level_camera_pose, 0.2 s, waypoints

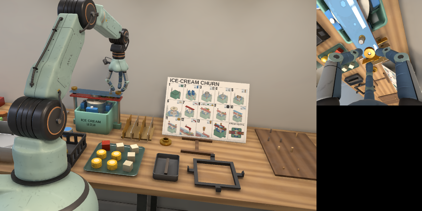R -174 453 1272, -1 100 0, 91 1 42, 35, tips 0 -26 147, 22 12 146, -22 13 147. Base. Camera 679, 2 39 92, 100 -5 0
R457613568499600500591501542035t500500500i500500500m500500500 B500500500

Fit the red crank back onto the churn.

R453607567498600499589502546035i499501500m500499500
